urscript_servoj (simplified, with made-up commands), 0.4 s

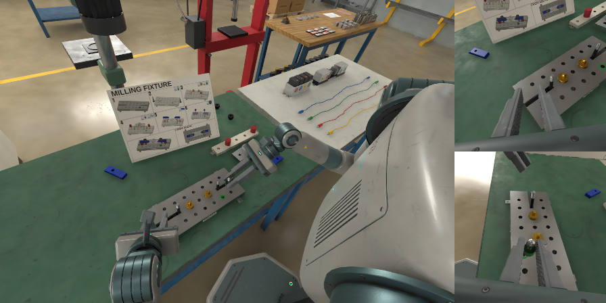R joints -16 30 -9 141 -130 70 -26, 384 -131 973, 40 65 -64, 85 -52 0, 21. L joints 5 33 -25 136 -141 73 -1, 480 113 992, 48 -54 -69, -75 -66 0, 28. Torso joints 875. Camera 220 255 1603, 29 -60 -75, -84 -54 10
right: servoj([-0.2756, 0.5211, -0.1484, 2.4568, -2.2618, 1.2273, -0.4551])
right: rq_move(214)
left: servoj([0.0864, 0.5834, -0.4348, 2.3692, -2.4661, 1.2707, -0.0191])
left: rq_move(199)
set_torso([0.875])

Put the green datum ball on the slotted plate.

right: servoj([-0.2783, 0.4752, -0.2285, 2.3457, -2.3034, 1.1566, -0.5534])
right: rq_move(255)
left: servoj([0.0855, 0.5840, -0.4343, 2.3693, -2.4653, 1.2693, -0.0198])
